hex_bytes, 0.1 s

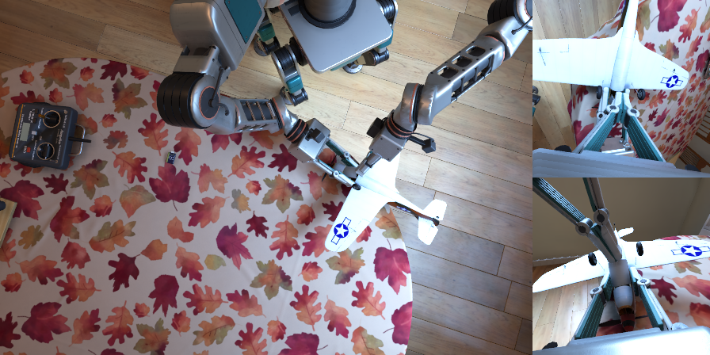R 223 1180 131, 78 32 -54, -49 -24 -84, 35. L 243 1129 138, -28 87 -42, -46 -50 -73, 0. Camera 1990, 0 99 10, 100 0 0

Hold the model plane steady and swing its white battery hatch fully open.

800800800800800800FFF7F78007D47F581C80CE71
